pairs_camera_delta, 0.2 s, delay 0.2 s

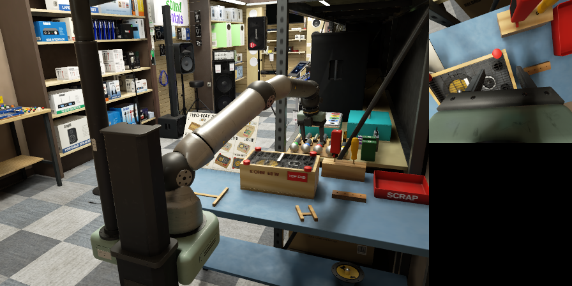R 431 -22 1429, 19 88 44, 81 12 -58, 70. Base. Camera 655, -4 -95 -31

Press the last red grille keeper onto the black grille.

position x=-25 y=-35 z=-63 rotation rx=-9.6 ry=-12.4 rz=+3.3 | base forward=+0 left=+0 turn_left=+0.0
